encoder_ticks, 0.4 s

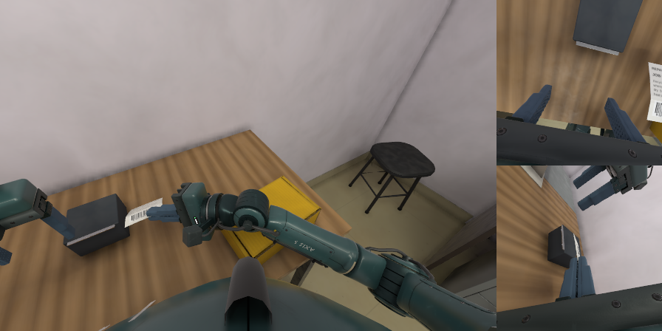R joints 33 12 -63 110 -126 36 91, 342 195 169, 11 97 -23, 32 18 93, 0. L joints 59 102 -56 138 -83 88 -113, 266 368 194, 0 0 -100, 49 -87 0, 82. Torso joints 400. Base. Head 0 44. Camera 112 0 532, 72 0 -70, 0 -100 0
2422,2182,1330,3299,614,2461,3086,0,2722,3203,1414,3614,1101,3052,762,82,400,0,0,2048,2048,2549

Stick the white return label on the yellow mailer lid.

2435,2413,1334,3371,908,2343,2838,0,2737,2887,1441,3599,1031,3197,1058,71,401,0,0,2048,2048,2549
